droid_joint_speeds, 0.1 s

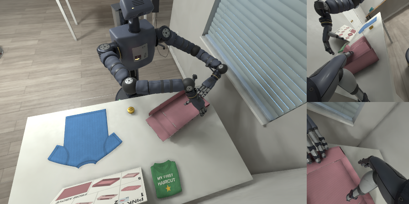R joints 92 3 -84 62 73 -67 30, 644 94 903, -6 -3 -100, 85 52 -7, 96, tips 15 -12 123, 21 106 124, 4 106 125, -12 107 122, -29 105 102. L joints 42 53 -29 81 110 -82 -67, 538 287 818, 5 -30 -95, -17 94 -30, 96, tips 16 31 114, 25 -137 104, 5 -145 108, -17 -138 104, -37 -122 87. Torso joints 552. Base. Camera 856 -403 1677, -42 32 -85, 54 84 5

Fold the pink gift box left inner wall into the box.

[0.00, 0.00, 0.00, 0.00, 0.00, 0.00, 0.00, 0.00, 0.000, 0.000, 0.000, 0.000, 0.000, 0.000, 0.000, 0.000, 0.000, 0.000, 0.000, 0.000, 0.000, 0.000, 0.000, 0.08, -0.04, -0.04, 0.02, -0.05, -0.05, 0.03, 0.00, -0.005, -0.035, 0.010, -0.015, 0.100, 0.055, -0.001, 0.122, 0.014, 0.005, 0.055, 0.025, 0.025, 0.045, 0.035, 0.000, 0.000, 0.000, 0.00]
